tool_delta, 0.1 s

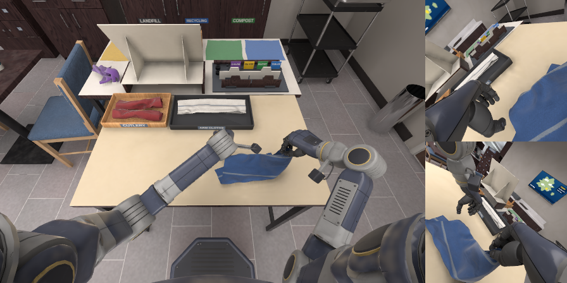R 254 553 329, -13 97 22, -52 -26 82, 0, tips 15 41 125, 22 51 126, 4 50 126, -13 47 122, -27 49 109. L 56 635 385, -1 100 0, -15 0 -99, 38, tips 15 -20 124, 21 -74 125, 4 -74 125, -13 -74 122, -28 -76 109. Base. Head 0 56. Camera 707, 0 83 56, 100 0 0

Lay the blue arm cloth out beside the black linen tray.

R500500500t502519493i498490496m501494497l499500500 L516498516498500499500t500500500i500500500m500500500r500500500l500501500 B500500500
